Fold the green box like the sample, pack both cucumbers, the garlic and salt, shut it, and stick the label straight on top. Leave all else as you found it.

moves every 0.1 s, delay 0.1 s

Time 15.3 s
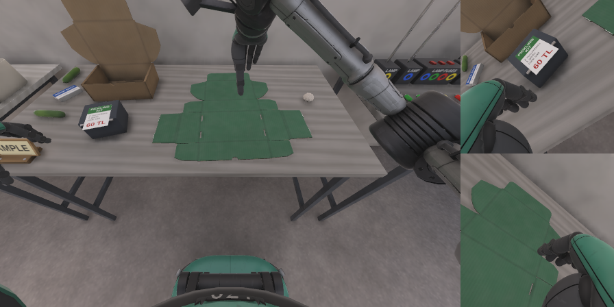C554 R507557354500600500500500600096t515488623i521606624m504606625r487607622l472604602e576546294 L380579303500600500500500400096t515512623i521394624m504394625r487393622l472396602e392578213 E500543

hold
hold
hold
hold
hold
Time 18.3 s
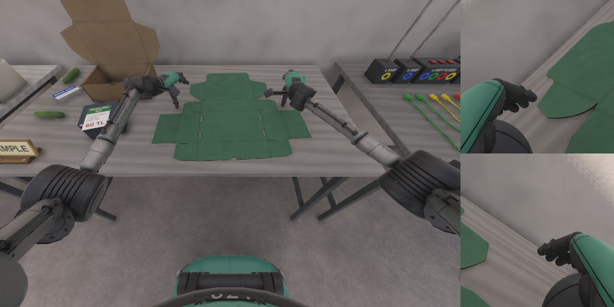C554 R558601406507582557510443582096t515488623i521606624m504606625r487607622l472604602e587566281 L449603402512591540473542413096t515512623i521394624m504394625r487393622l472396602e425574279 E500543

R501508499 L500505499
hold
Rt501497499
Lt501502499
R500506498t502496499 L502504498
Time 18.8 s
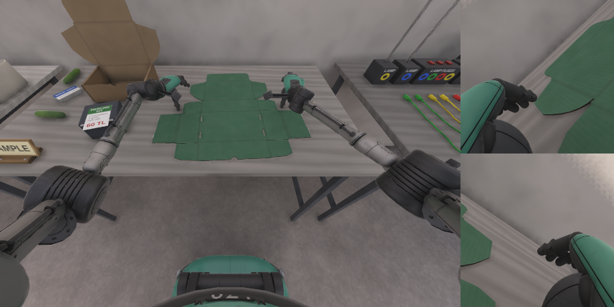C554 R558602407506582556510443582096t514490624i521606624m504606625r487607622l472604602e587566282 L449604402512591541473542413096t514511623i521394624m504394625r487393622l472396602e425575280 E500543

R497504493 L505503494t501503499
R495503490t502494498 L507502490
R494502488t502491497 L507502489t504504499
R495502487500498500500t502490497 L506502487500501500500
R496504484497495500500t502491497 L504503485498503500500t504503499
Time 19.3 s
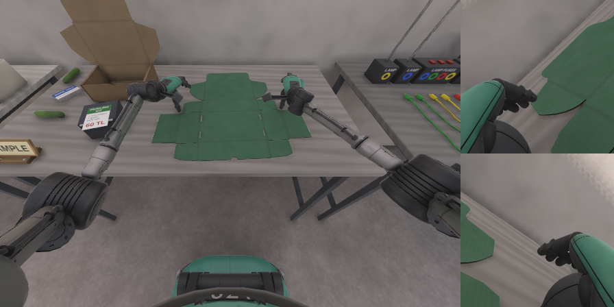C554 R556601402507582557510443582096t515490624i521606624m504606625r487607622l472604602e590568278 L451604398512591540473542413096t514512623i521394624m504394625r487393622l472396602e423578276 E500543

R497505481495492500500 L503504482497504500500
R497505477493489500500t501491497 L503504478496504501500
R496506473492487500500t501491497 L503504474495505502500t502503499
R495506469491486500500t500491497 L503505472495506502500
R495507466490485499500t500492497 L504505470494507502500t503503499
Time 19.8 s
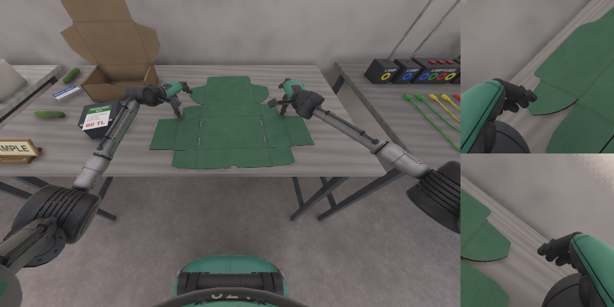C554 R554602391498587549496451587096t516488623i521606624m504606625r487607622l472604602e602563273 L453604388512593534466536413096t516512623i521394624m504394625r487393622l472396602e418581270 E500543

R494507465490484499500t500492497e526478487 L504505468494507502500t502502499
R494507464490484498500 L504505467494507502500t502501499
R494507463490484498500t501496498 L504505467494507502500t501500499
R493507462490483497500t501497499 L504504467494507503500t498498500
R493506463490484497500t501499500 L503504467494507503500t501498501
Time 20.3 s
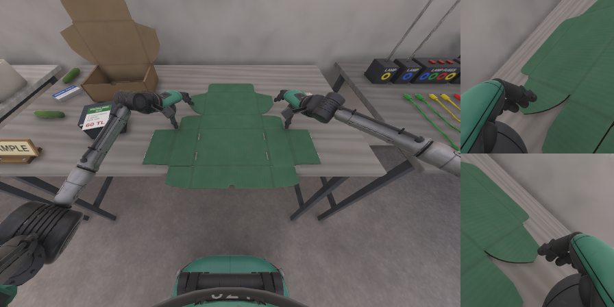C554 R551605374490594532471467590096t515483621i521606624m504606625r487607622l472604602e613553267 L455606371512596524454527415096t517511622i521394624m504394625r487393622l472396602e411583262 E500543

R493505465491485497500t501500500 L503504469495506502500t497497501
R494505467492486497500t501500500 L503503472495505502500t503498500
R495504470493487497500t500501500 L503503475496505502500t503500500
R495504475494489497500 L503503478496505502500
R498500485496493498500t501501501 L500500487
